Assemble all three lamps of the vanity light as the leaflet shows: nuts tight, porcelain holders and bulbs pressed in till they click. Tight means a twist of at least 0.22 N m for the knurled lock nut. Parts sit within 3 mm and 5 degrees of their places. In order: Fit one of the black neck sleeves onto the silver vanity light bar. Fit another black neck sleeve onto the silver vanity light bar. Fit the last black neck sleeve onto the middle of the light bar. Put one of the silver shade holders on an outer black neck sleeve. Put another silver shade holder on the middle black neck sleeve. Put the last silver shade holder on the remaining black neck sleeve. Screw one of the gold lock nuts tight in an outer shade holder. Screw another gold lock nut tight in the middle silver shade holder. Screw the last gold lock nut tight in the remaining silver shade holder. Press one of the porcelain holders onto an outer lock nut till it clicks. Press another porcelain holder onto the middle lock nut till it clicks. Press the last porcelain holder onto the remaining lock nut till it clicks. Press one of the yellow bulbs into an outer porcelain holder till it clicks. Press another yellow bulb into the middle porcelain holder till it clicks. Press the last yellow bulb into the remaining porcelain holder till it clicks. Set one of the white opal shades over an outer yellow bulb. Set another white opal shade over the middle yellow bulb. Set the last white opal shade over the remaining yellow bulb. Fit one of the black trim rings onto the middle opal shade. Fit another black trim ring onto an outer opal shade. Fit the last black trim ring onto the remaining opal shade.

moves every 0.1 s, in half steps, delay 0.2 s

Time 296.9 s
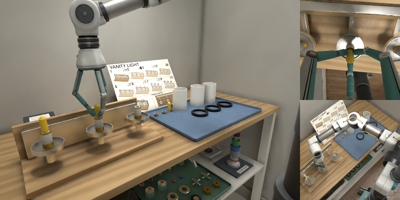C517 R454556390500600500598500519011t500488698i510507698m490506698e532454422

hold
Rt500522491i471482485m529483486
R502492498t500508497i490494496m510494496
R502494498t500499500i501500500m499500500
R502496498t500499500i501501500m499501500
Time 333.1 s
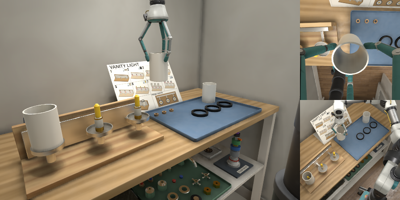C517 R503518444500600500599500511073t500458699i537522699m463522699e589436445

R396486380500496502500e384488475
R396490380500496502500
R396496380500496502500
R396502380500496500500
R396510380498496500500
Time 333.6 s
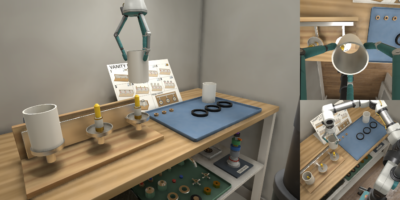C517 R483515422500600500599500514073t500458699i537522699m463522699e566433440

R396520380498496500500t500513498i481490496
R399534385500494502500
R407550392500494502500
R426574413500494502500
R447592436500496502500m520490496e434548456
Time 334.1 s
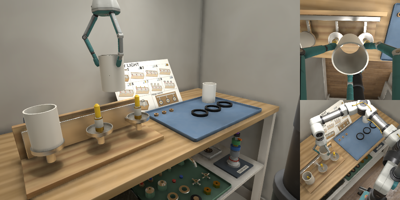C517 R463519400501600500599499517073t500458699i537522699m462522699e543436429

R471604462
R486606480500498502500
R497592492
R501572496
R502542498
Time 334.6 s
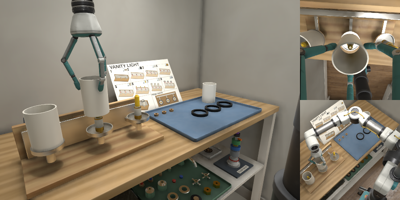C517 R454537390500600500598500519073t500458699i537522699m462522699e534446424

hold
hold
hold
hold
hold
